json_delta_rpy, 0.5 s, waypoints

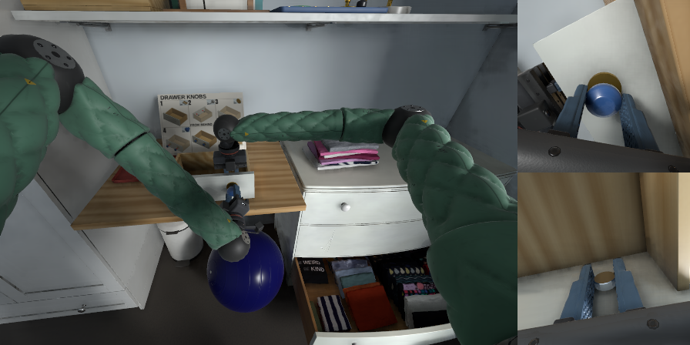R 753 -92 67, 0 0 -100, -14 -99 0, 22. L 690 -82 66, 99 -15 0, 9 61 -79, 37. Base. Camera 150 -27 534, 78 -22 -58, -27 -96 0

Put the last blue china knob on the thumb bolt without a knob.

{"right": {"position": {"x": 0.4, "y": -0.4, "z": 0.4}, "rotation": {"roll": 0.0, "pitch": -0.1, "yaw": -0.2}, "grip": 0.00}, "left": {"position": {"x": -3.0, "y": 0.2, "z": 0.7}, "rotation": {"roll": 0.0, "pitch": -0.4, "yaw": 0.1}, "grip": 0.47}, "base": {"forward": 0.0, "left": 0.1, "turn_left": 0.0}}
